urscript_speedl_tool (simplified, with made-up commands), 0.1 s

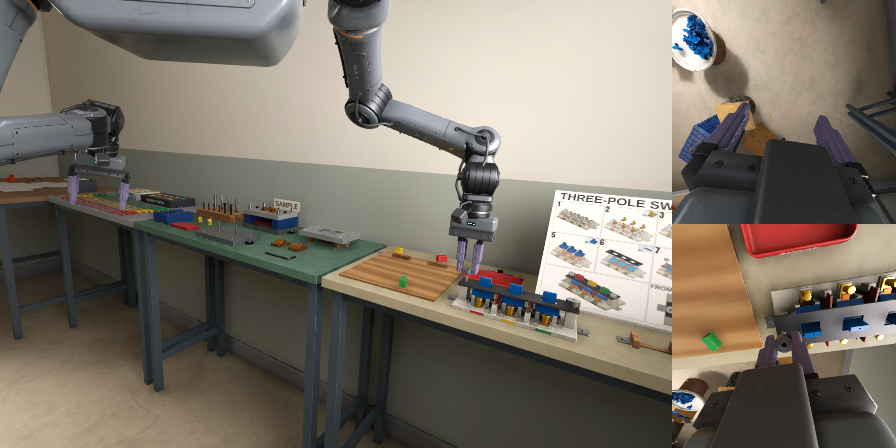R 324 252 782, 0 100 0, 85 0 -52, 23. L -591 157 872, -21 97 10, 90 15 41, 94. Base. Camera 334, 1 21 98, 100 -5 0

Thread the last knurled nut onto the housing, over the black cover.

right: speedl(in_tool([-0.004, 0.001, 0.028, 0.00, 0.00, 0.00]), a=5)
right: rq_move(255)
left: speedl(in_tool([0.000, 0.000, 0.000, 0.00, 0.00, 0.00]), a=5)
left: rq_move(0)
set_base([0.000, 0.000, 0.00])
